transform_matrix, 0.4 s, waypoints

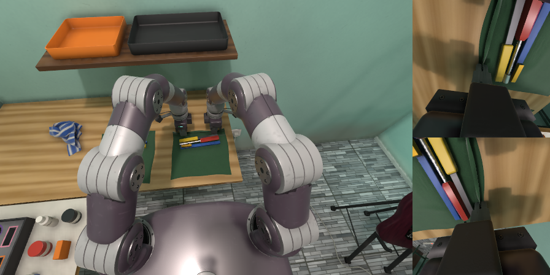R 505 -92 773, 1 0 -100, 100 0 1, 2. L 509 52 773, 0 0 -100, -100 0 0, 2. Base. Head -6 56. Camera 13 -7 1461, 55 -5 -83, -10 -100 0
right matrix: 0.005 1.000 0.006 0.505 1.000 -0.005 0.002 -0.092 0.002 0.006 -1.000 0.773; gripper: 0.002
left matrix: 0.002 -1.000 -0.005 0.509 -1.000 -0.002 0.001 0.052 -0.001 0.005 -1.000 0.773; gripper: 0.002
base: 0.000 0.000 0.000
head: -0.099 0.980

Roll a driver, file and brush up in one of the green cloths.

right matrix: 0.008 1.000 0.009 0.503 1.000 -0.008 0.005 -0.093 0.005 0.009 -1.000 0.789; gripper: 0.000
left matrix: 0.002 -1.000 -0.009 0.504 -1.000 -0.002 0.006 0.052 -0.006 0.009 -1.000 0.788; gripper: 0.000
head: -0.097 0.979
